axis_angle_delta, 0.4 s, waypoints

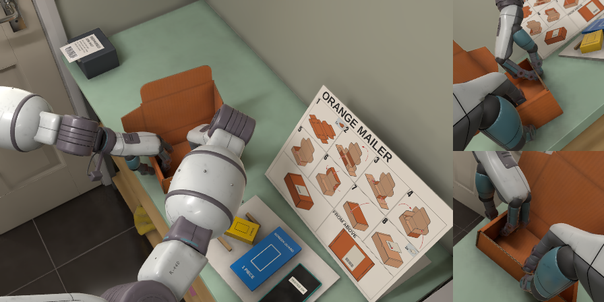R 753 -162 848, -4 -14 -99, 25 96 -15, 0, tips 23 47 153, 30 65 154, 6 63 152. L 662 -54 828, 16 -6 -98, -91 39 -17, 11, tips 23 -48 150, 31 -79 154, 6 -80 153. Base. Camera 259 -704 1932, 42 40 -81, 69 -73 0

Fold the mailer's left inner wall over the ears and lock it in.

right position: 0.0 -0.2 -1.3; rotation: -0.89 0.43 -0.14 0.4; gripper: 0.1; thumb: 0.2 2.8 -1.2; index: -0.1 -1.9 -0.8; middle: 0.0 -0.5 -0.3
left position: -0.2 0.1 0.0; rotation: -0.58 0.81 -0.09 0.1; gripper: 0.0; thumb: 0.1 -1.7 -0.5; index: -0.1 2.1 -0.7; middle: 0.0 1.0 -0.3
base: 0.0 0.0 0.0
